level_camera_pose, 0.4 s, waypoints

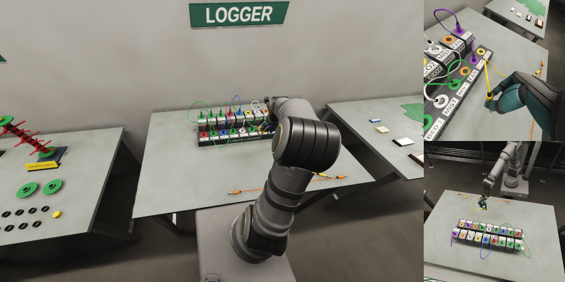R 263 525 507, -42 86 28, 90 43 5, 2, tips 13 30 104, 14 51 106, 6 38 53. Base. Camera 1545, 0 77 64, 100 0 0
R566631377458586528590543505002t500500500i500500500m500500500 B500500500

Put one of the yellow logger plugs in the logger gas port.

R581627390457581540588528538000t502515495i502484494
